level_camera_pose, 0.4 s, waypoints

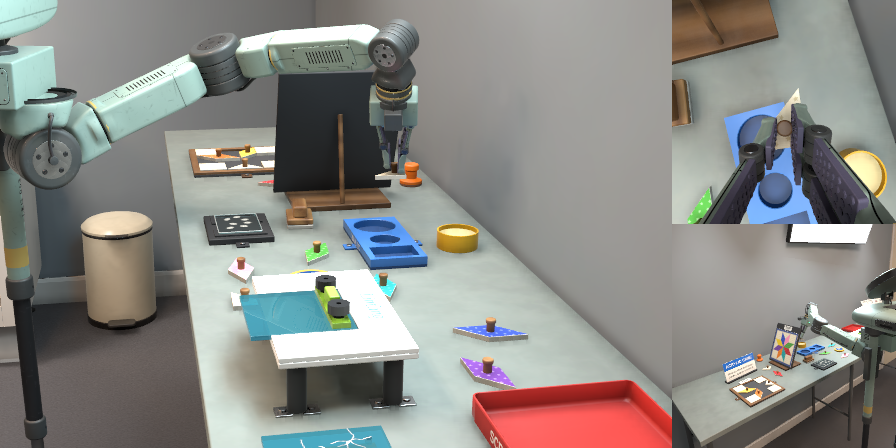R 110 444 1813, 5 90 43, 100 -1 -8, 12. Base. Camera 589, 0 30 95, 100 -1 0
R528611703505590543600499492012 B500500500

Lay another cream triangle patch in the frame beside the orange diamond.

R503611702498591542600500505000
